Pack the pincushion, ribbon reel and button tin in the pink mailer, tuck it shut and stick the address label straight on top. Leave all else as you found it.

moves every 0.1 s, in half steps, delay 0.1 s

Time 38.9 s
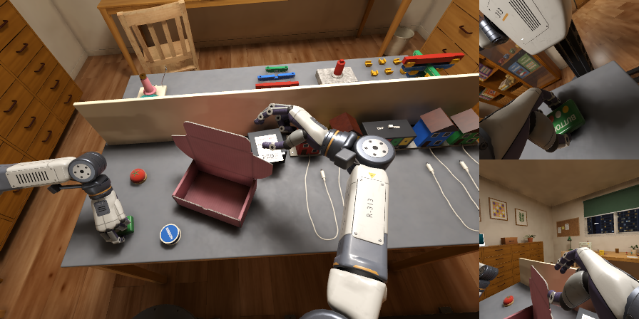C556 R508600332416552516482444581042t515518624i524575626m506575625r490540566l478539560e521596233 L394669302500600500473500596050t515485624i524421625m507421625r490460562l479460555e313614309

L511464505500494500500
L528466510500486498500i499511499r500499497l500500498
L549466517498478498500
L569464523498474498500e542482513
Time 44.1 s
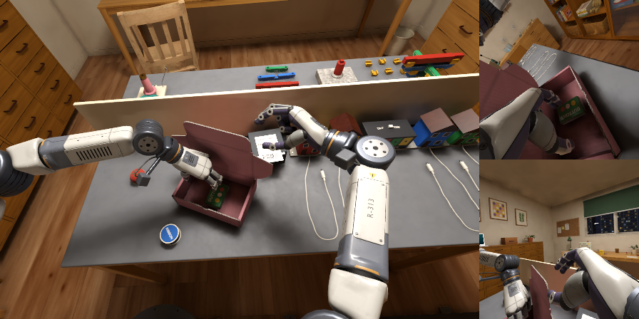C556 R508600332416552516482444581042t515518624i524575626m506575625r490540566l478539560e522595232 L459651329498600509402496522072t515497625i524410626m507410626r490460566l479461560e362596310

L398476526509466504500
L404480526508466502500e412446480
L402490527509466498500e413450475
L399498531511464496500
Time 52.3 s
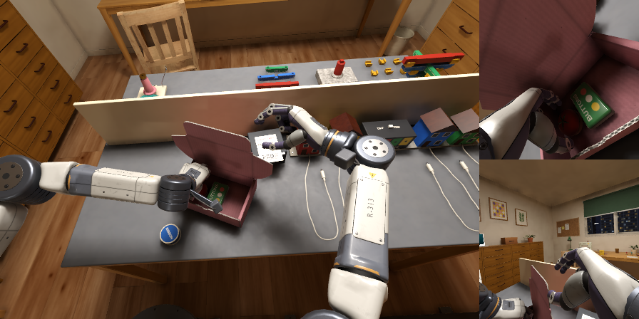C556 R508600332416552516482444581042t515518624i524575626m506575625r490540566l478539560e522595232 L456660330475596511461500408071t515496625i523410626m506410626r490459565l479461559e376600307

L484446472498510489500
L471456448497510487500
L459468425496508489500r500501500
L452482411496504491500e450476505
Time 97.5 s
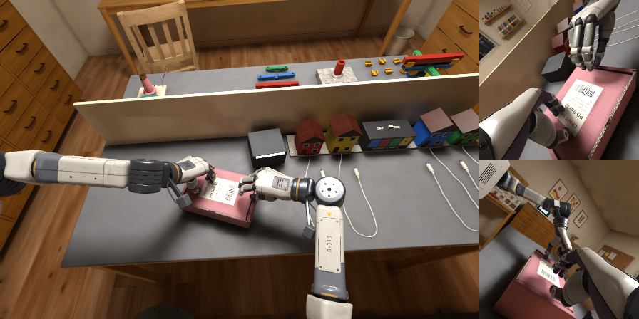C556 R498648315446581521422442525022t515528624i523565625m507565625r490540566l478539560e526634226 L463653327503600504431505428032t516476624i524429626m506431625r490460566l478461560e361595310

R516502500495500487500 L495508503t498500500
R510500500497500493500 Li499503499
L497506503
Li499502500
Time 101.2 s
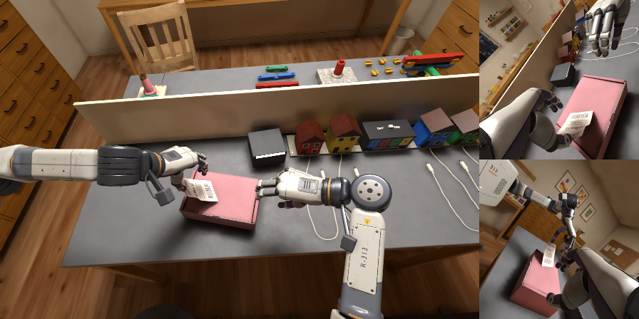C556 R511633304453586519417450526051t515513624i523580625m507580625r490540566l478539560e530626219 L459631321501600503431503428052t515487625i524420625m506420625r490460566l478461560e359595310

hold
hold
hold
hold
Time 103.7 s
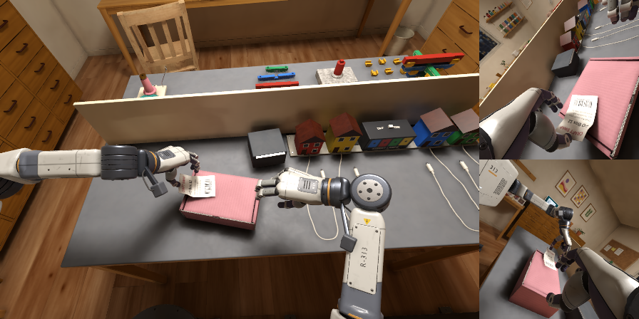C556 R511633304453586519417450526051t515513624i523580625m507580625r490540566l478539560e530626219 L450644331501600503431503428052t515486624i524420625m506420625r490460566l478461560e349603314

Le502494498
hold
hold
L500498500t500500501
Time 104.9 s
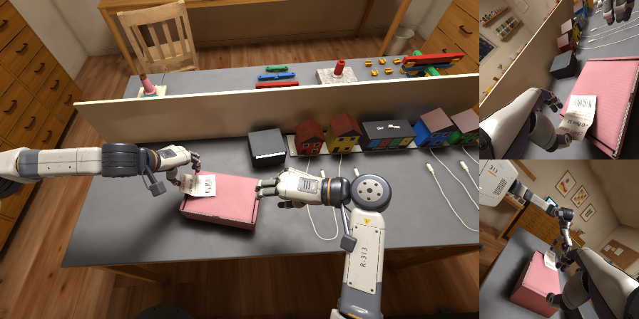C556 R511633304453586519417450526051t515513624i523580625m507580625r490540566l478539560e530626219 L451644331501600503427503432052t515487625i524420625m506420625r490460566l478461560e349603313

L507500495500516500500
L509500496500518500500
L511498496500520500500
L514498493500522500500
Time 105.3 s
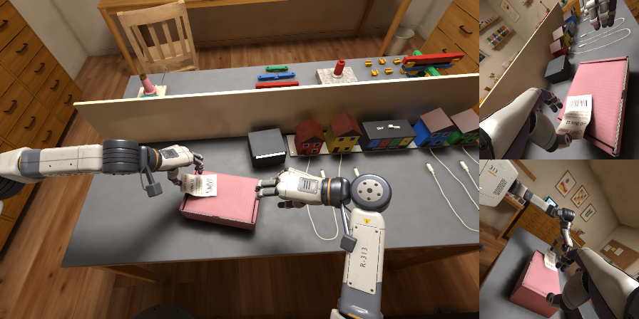C556 R511633304453586519417450526051t515513624i523580625m507580625r490540566l478539560e530626219 L453644330502600503419503441052t515487625i524420625m506420625r490460566l478461560e349604314

L516500493500522500500
L518500494500520500500
L518500494500516500500t500500499
L515500495500514500500
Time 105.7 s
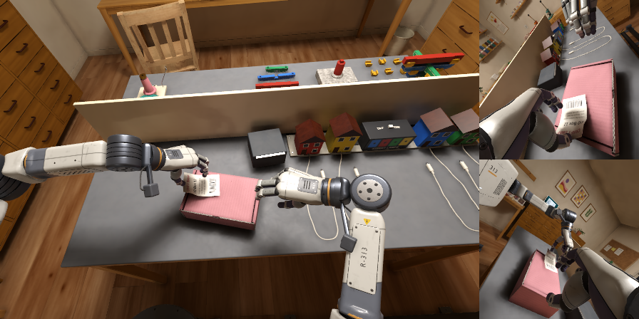C556 R511633304453586519417450526051t515513624i523580625m507580625r490540566l478539560e530626219 L456644329502600503411503454052t515487625i524420625m506420625r490460566l478461560e351606314

L513500495498512500500
L509500496498508500500
L507500497500506500500
hold
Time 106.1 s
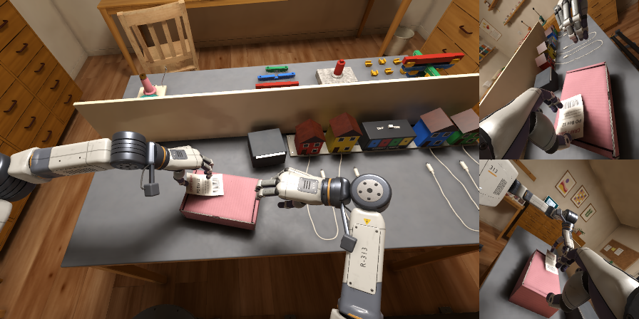C556 R511633304453586519417450526051t515513624i523580625m507580625r490540566l478539560e530626219 L459644328502600502408503461052t515487624i524420625m506420625r490460566l478461560e353607314

Lt499500501
hold
hold
L500500500500502500500
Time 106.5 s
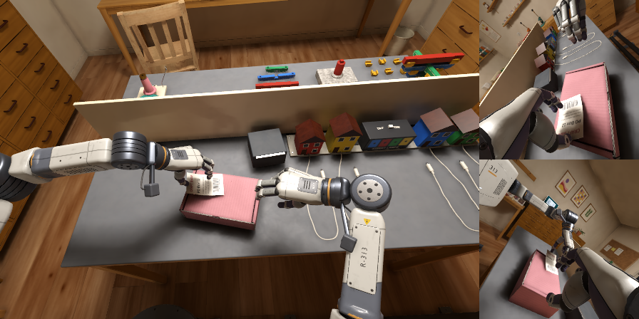C556 R511633304453586519417450526051t515513624i523580625m507580625r490540566l478539560e530626219 L459644327502600502408503462052t515487625i524420625m506420625r490460566l478461560e354607314

L500500500500504500500
L502500500500506500500
L502500498500508500500
L503500497500510500500
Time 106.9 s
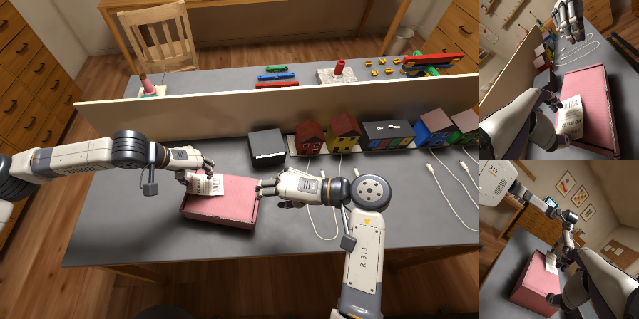C556 R511633304453586519417450526051t515513624i523580625m507580625r490540566l478539560e530626219 L459644328502600502406503465052t514487625i524420625m506420625r490460566l478461560e354608314

L505500497500514500500t501500500
L504500499500516500500
L505500497500518500500
L505498497500518500500e506502499
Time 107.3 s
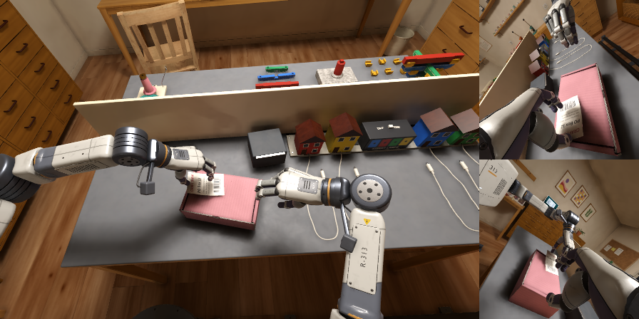C556 R511633304453586519417450526051t515513624i523580625m507580625r490540566l478539560e530626219 L460644327502600502403503475052t515487625i524420625m506420625r490460566l478461560e354609314

L505498497500520500500
L505498497500522500500
L505500497498522500500t500500499
L503500497500520500500
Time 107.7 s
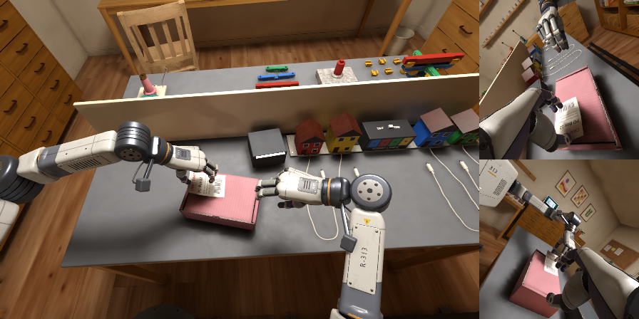C556 R511633304453586519417450526051t515513624i523580625m507580625r490540566l478539560e530626219 L461643326503600502401503490052t515487625i524420625m506420625r490460566l478461560e356610314

L502500498500518500500
L502500498500516500500
L502500498500512500500
L502498498500510500500
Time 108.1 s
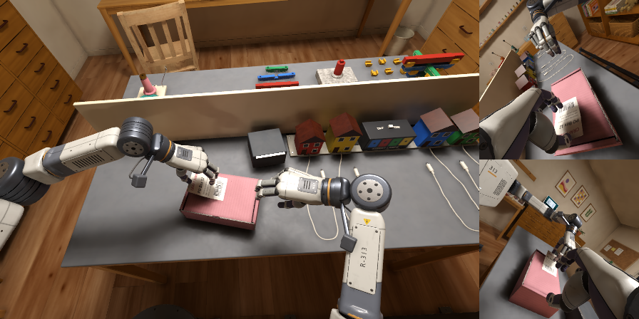C556 R511633304453586519417450526051t515513624i523580625m507580625r490540566l478539560e530626219 L462643326503600501400503502052t515487624i524420625m506420625r490460566l478461560e358612314

L502498498500508500500
L502500498500506500500t499500501
L500502500500504500500
hold
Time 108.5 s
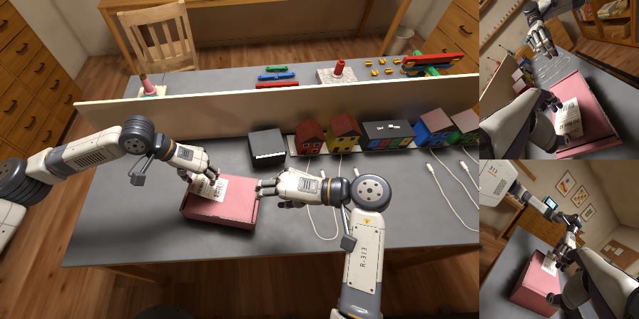C556 R511633304453586519417450526051t515513624i523580625m507580625r490540566l478539560e530626219 L462643325503600501400503508052t515487624i524420625m506420625r490460566l478461560e359613313

hold
hold
L498498502498498498500i500512500m500512500
L498498502499496496500
L498500502498494491500i500512500m500512500
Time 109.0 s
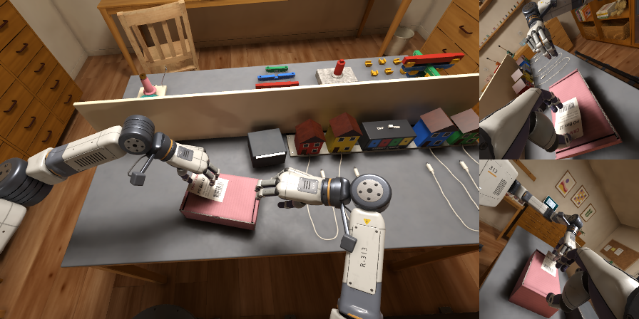C556 R511633304453586519417450526051t515513624i523580625m507580625r490540566l478539560e530626219 L462643326503600501400503508049t515487625i524422625m506422625r490460566l478461560e359613313

L498500500497492487500t501497500i500500499m500499500
L498500498496490483500t501488499i499501499m500501499r500500498l501499499e466510505
L498500498496488481500t502478496i499506498m500505497r500500497l501499497
L498504498494486480500t502474493i499511497m499510496r500500497
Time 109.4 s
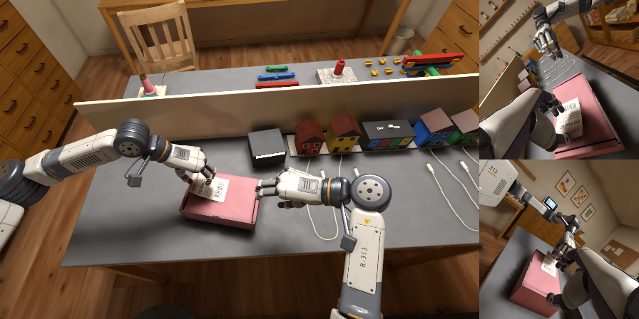C556 R511633304453586519417450526051t515513624i523580625m507580625r490540566l478539560e530626219 L462643326512599499401512502037t515483625i524431625m506430625r490460566l478461559e354616314

L498506498493484478500r500500497l501500497
L500504498491484477500t501491497r500500497
L500506498489484475500t500499500i500501500m500501500r500500497l500500498
L499508496489484477500r500500497l500500498
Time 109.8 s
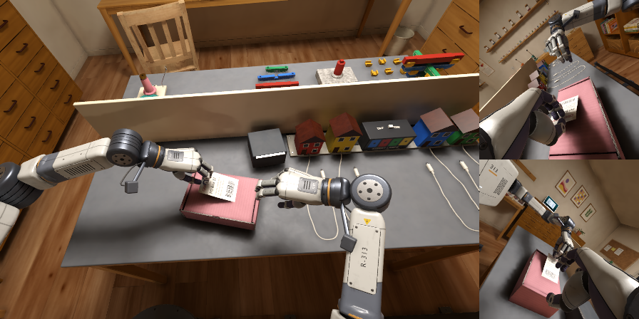C556 R511633304453586519417450526051t515513624i523580625m507580625r490540566l478539560e530625219 L462644325528596496404527490002t517458618i523442622m505440621r490460562l479461556e346620315

L499508496491486477500r500500497l500500498
L501508494493492478500r500499497l500499498
L501508494494496480500l500499498
L503506495496500483500r500499498
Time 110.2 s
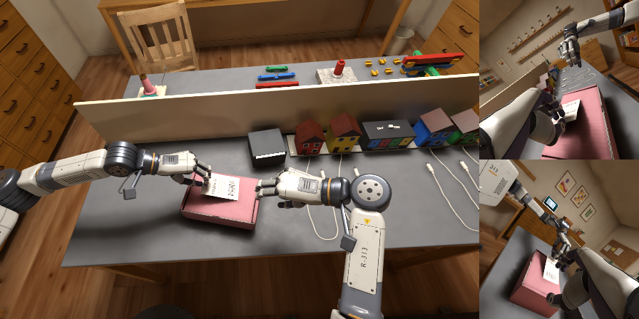C556 R511633304453586519417450526051t515513624i523580625m507580625r490540566l478539560e530625219 L463645324544590493411541479003t517459619i523442622m506440621r490460559l479460553e340627314

L503504497497500485500r500499498l500499499
L502504498498500489500l500499499
L502502498497500493500r499499499l500499499
Lr499499499
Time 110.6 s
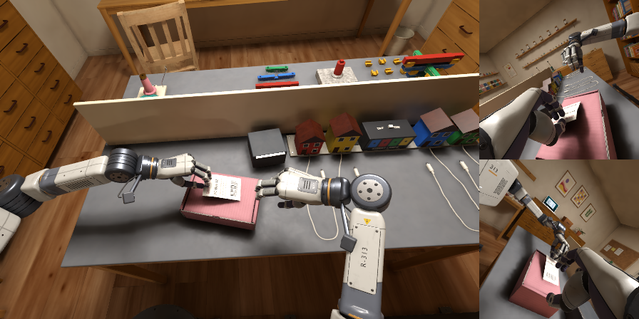C556 R511633304453586519417450526051t515513624i523580625m507580625r490540566l478539560e530625219 L464646323553584491417550477003t517459619i523442622m506440621r490458556l478459551e338633313

hold
Lr500499500
hold
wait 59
R489504504495508495500t500509500i500492500m500492500 L500502500500502500500
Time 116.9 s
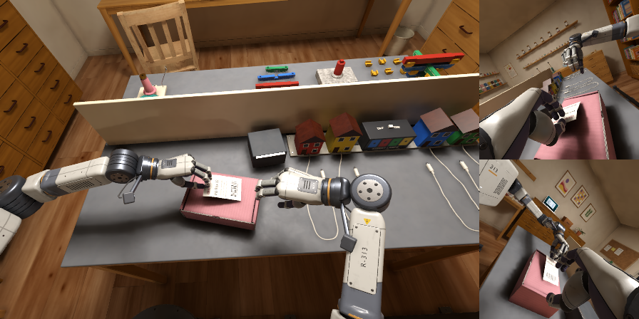C556 R511633304453586519417450526051t515513624i523580625m507580625r490540566l478539560e530625219 L464646323554584490417551477003t517459619i523442622m506440621r490457556l478458551e338633313

R477510509492516490500t500503500i500499500m500499500 L500504498500506500500
R465518517489524483500t500509499i500497500m500497499r500500498l501501498 L498506498500508500500
R458522521486532479500t500504500i500496500m500495500r501500500l501500500 L498508498500510498500
R449526526483536476500i500496500m500496500r500500501 L497510497500510500500
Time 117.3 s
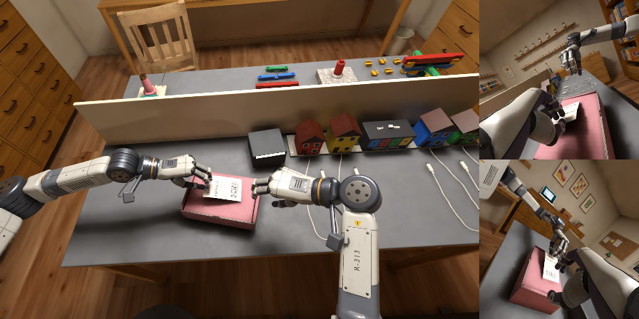C556 R507635306461590518417457536043t515519624i523577625m507577625r490540566l479539559e531625216 L464646322554584488416551480003t517459619i523442622m506440621r490457556l478458551e338634313

R444526529481540475500t500503500i500496500m500496500r500500501l500500501 L497510497500512500500
R442528530481540475500t500501500i500499500m500499500 L497510497500512500500
R444526531483540476500t500508498i500497499m499496499r500500498l500500498 L498512498500510500500
R451524528484536478500t500501500i500499500m500499500r500500499l500500499 L498512498500508500500e502506500
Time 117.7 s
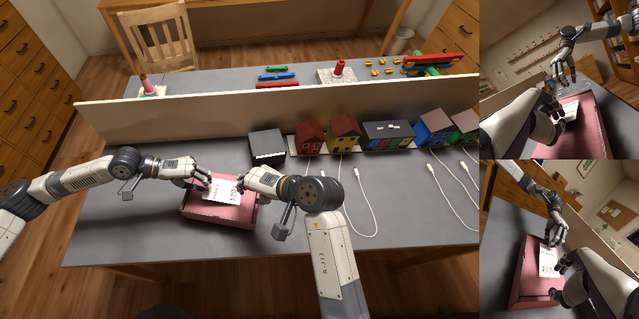C556 R497641311482598513425478563033t515523624i523572625m507572625r490540566l479539560e532622215 L464648322553583484415551487003t517459619i523442622m506440621r490457556l478458551e339637312

R460520524488530481500t500507499i500497500m500497500r500500498l500500499 L496514499500508500500
R471514518491522486500t500499501i500501501m500500501r500500501l500500501 L496512501500506500500
R481508512494516490500t500506499i500497500m500496499r500501499l500500499 L498508500500504500500
R488506506t500496501i501500500m500501500r500500501l500500501 L498506498
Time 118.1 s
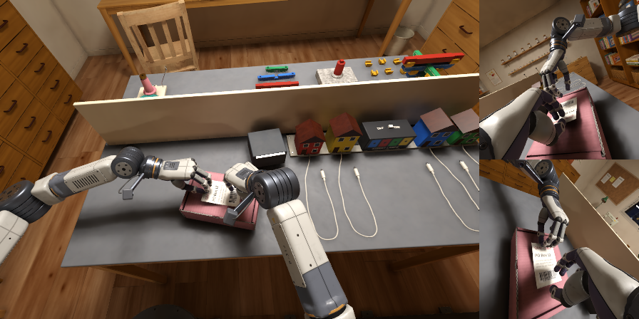C556 R489646316498600505439495579025t515529623i523570625m506569625r490540565l479539559e530619221 L463651321552583481414551491003t517459619i523442622m506440621r490457556l478458551e339639312

R496504501498504500500m500501500
Ri500501500m500502501 L500502500
hold
Rt500499500
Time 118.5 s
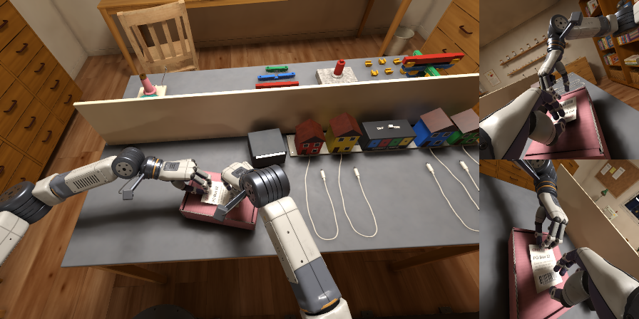C556 R488647317500600503443498582029t515525624i524569625m506569625r490540566l478539559e529619222 L463652321552583481414551492003t517459619i523442622m506440621r490457556l478458551e339640312

hold
hold
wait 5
R491504502 L502500502500504500500
R481510504 L501502504500506500500
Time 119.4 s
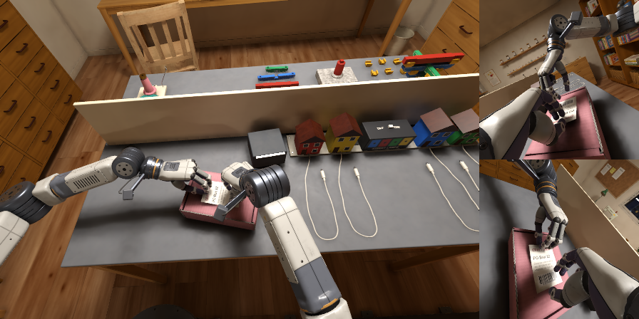C556 R487647317500600503443497582030t515525624i524569625m506570625r490540566l478539560e529619222 L463652321551584480414551493003t517459619i523442622m506440621r490457556l478458551e340640312

R478514505 L501502506500506500500
R483516504 L501502504500504500500
R487516501
R492516500 L502500500500502500500
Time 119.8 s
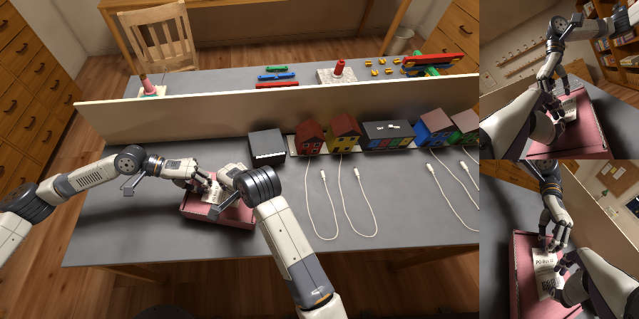C556 R484649318500600503442497582030t515525624i524569625m506570625r490540566l478539560e529619224 L463652322551584479414551496003t517459619i523442622m506440621r490457556l478458551e341641312

R496516501
R498516500
R500514500
R500512500
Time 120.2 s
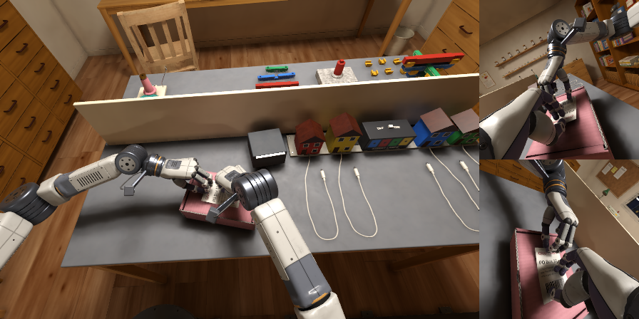C556 R483653318500600503442497582030t515525624i524569625m506570625r490540566l478539560e529621224 L463652322550584478414551496003t517459619i523442622m506440621r490457556l478458551e341641312

R500514500
R500516500 Lt500496499i500502500m500503500
L500502502t501490497i499510498m500510498
hold
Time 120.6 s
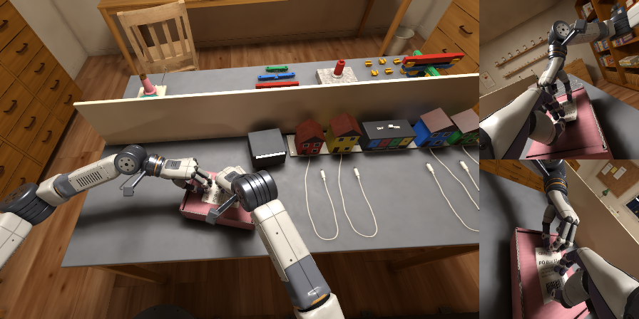C556 R483653318500600504442497582030t515525624i524569625m506570625r490540566l478539560e529621224 L463652322551584478414551496000t517457618i523443622m506442621r490457556l478458551e341641312

Lm500507499
Lt500499500i500502500m500502500r500499498l500499499
Rt500499500 Lt499507502i500498501m500497502
Rt501499501 Lt499510503i501496502m500495503r500500499
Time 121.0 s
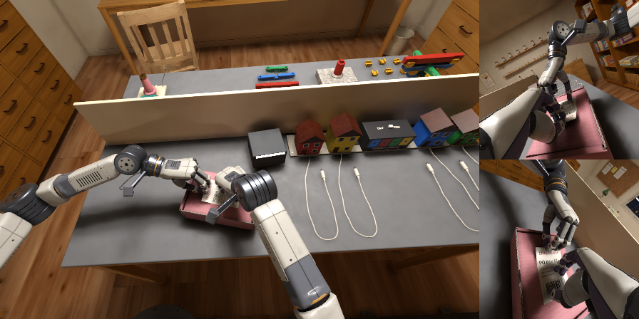C556 R483653318501600504442497582030t515525624i524569625m506570625r490540566l478539560e529621224 L463652322551584478414551496000t517457620i523446623m506447622r490456555l478457550e341641312

Lt499512504i501496502m500494503r500501501l501501501
Lt499507503i501493502m501493502r500503509l501503507
L501502504t499504502l501503507
Lt499504502m500497501
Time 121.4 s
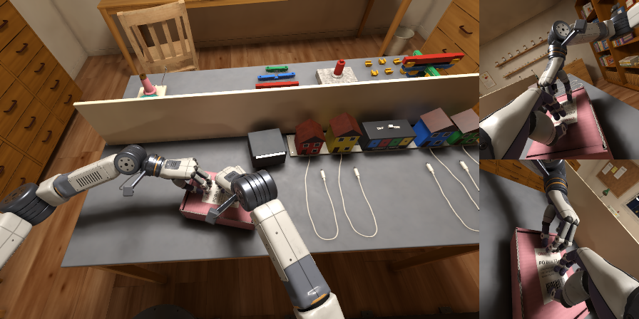C556 R483653318501600503442498582030t515525624i524569625m506570625r490540566l478539560e529621224 L463652322551583478414551496011t516466623i524440625m506439625r490459560l478460554e341641312

Lt499504502
Lt499505502r500500502l500500502
Rt501498500 Lt498505502r500500502
Lt498506502r500500502
R502518502 L499506504l501500501
R502520502 L495508505t498507501
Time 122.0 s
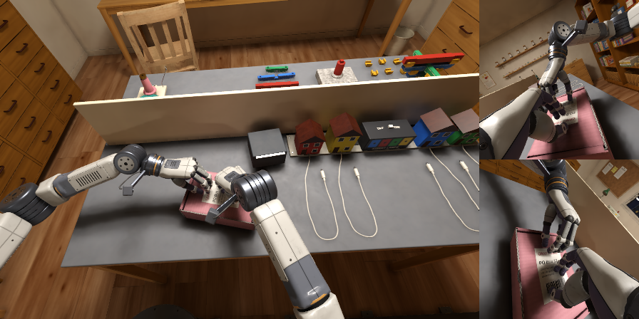C556 R483653318501600503442498582030t515524624i524569625m506570625r490540566l478539560e529621224 L463652322551583478414551496013t516466625i524438625m506438625r490459565l478461559e341641312

R502522500 L490506506t498515500i500494500m500494500
Rt502498501 L484506507t497517500
Rt501503500i500499500m500498500 L482506508t497517500i500495500
Rt501509498i500496499m500495498r500501498l501500498 L482506508t498516501
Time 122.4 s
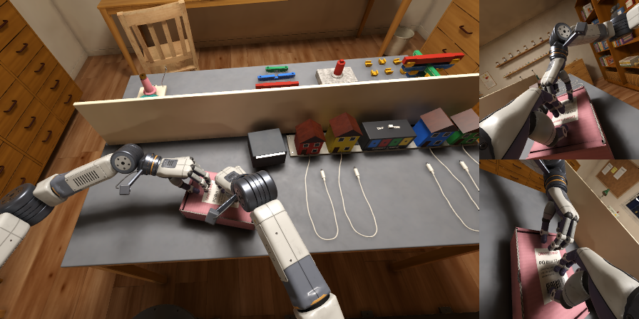C556 R483653318501600504442497582030t515524624i524570625m506570625r490540566l478539560e529621224 L460651323551583479414551496023t515471623i524433625m506432625r490459566l479461559e340641311

Rt502515497i499493499m500492498r500500497 L480506508
Rt502513497m500495498r500500497l501501497 L480506508t498513502
Rt501509499i500497500m500499500r500500497 L480506508
Rt500499501i500501501m500503501r500500497l501500498 L484506509
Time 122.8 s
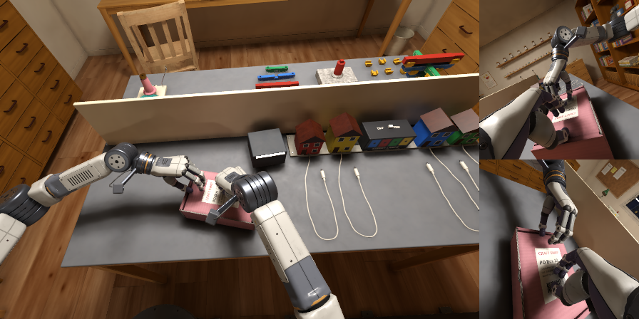C556 R483653318500600504442497582011t516536621i523562624m506562623r490540563l479540557e529621224 L456650324551583479414551496029t515476624i524432625m506432625r490459566l479461559e336642311

Rt499495501i501504501r500500497l500500498 L488504506
Rt499493502i501505501m500503501r500500497l500500498
Rt499492502i501505501m500503501r500501498
Rt499491502r499501500 L497506503t498510501
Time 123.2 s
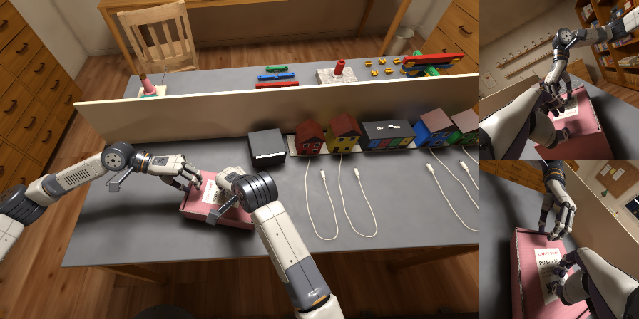C556 R483653318500600505443496582012t516536621i523563623m506564624r490540559l479540554e529622223 L454650324551583479414551496029t515476624i524432625m506432625r490459566l479461559e334642311

Ri500505502m500504502r499501502l500500501
Rt499490503r500500503l500500502
Ri501506502l500500502 Lt498509501
R504510501r500500502l500500502 L501502504500498502500t498510501i500499500m500499500
R502494500r500500502 L501488504499496504500
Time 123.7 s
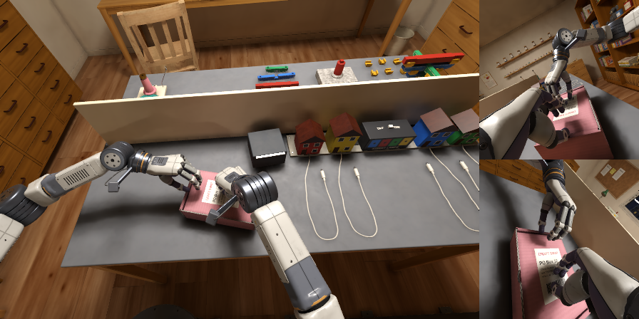C556 R483653318500600504442497582017t516533623i523565625m506566625r490541562l478540556e529621223 L454650324551584479414551496030t515477625i524432625m506431625r490459566l479461559e334641311

R504486501500494502500t500499500i500499500m500497500 L502480502500488508500
R506482501505486507500t501509498i499494499m500493498r500500499l501500499 L502478498501476513500t499505500e487440511
R513484495510476512500t501516496i499491498m500490497r500500497l501501498 L510480494500466520500t501494500e491416514
R525484491514468520500t499496501i500502501m500501501r500499503l500499503 L521480490500458527500t502491499e517410514
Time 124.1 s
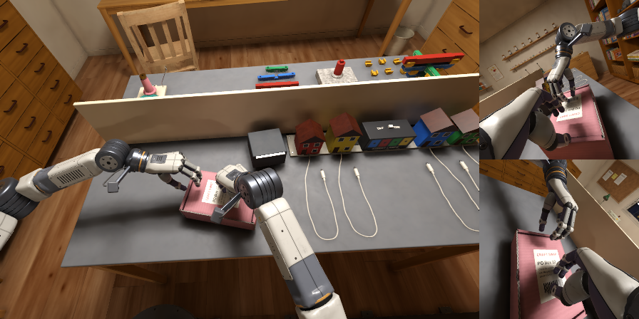C556 R483651318497600505437494578013t516534623i523563625m506562624r490541563l479540556e529621223 L454646325547587485412545486040t513485625i524431625m506431625r490459566l479461559e333635312

R541488491515462524500t499491502i501504501m500505502r500500502l500500502 L531486490499452531500t502492499e544412512
R556488490515458524500i501504501r500501503 L541490491499450531500
R562494487517454524500r500500502l500500501 L545498492499448533500
R566494488517454526500 L547502492499446533500t500499500
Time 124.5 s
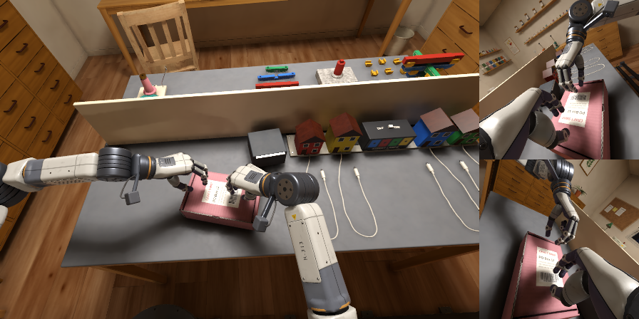C556 R492647316478597513421474556021t515529624i524565625m506565625r490541565l479540558e530626220 L460644323529596497414525456031t515477624i524431625m506431625r490459566l479461559e340617315

R562502487517458524500 L541508493497448530500
R554504489516462522500 L532512495498452528500
R543506491513470517500 L519514498499462524500
R530506494508478512500 L509516498500474518500
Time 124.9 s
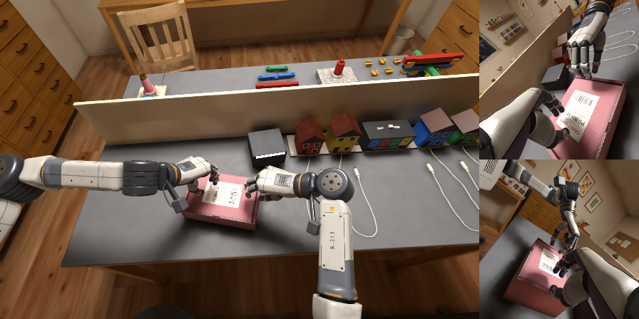C556 R503647313457589515415455527022t515528624i524565625m506565625r490540566l478539559e527630225 L467646322508600503432508427031t515476624i524431625m506431625r490459566l479461559e361607312

R517506498505486507500 L502514500500486510500
R506502499 L502508500499494504500
R502500500500498500500 L500504500
hold
